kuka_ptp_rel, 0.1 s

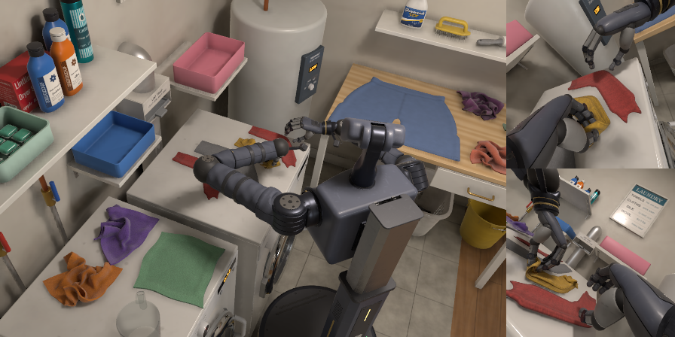R joints 41 38 -44 85 123 -37 -70, 615 -82 909, 32 65 -70, 31 62 72, 41, tips 15 19 124, 21 76 125, 4 75 125, -13 76 122, -28 77 109. L joints 85 33 -98 114 42 -70 79, 526 44 879, 6 -1 -100, -97 24 -6, 6, tips 15 -38 123, 21 -59 125, 4 -59 125, -12 -56 122, -27 -58 109. Torso joints 641. Base. Camera -680 726 2224, 63 -31 -71, -39 -92 6

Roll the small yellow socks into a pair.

R: GRIP(41.3)
L: PTP_REL {A1 0.40, A2 -0.44, A3 0.18, A4 -0.77, A5 1.67, A6 -0.22, A7 -0.93}
L: GRIP(0.0)
L: SET_thumb({thumb_x -0.2, thumb_y -3.6, thumb_z -2.0})
L: SET_index({index_x -1.0, index_y 2.3, index_z -0.8})
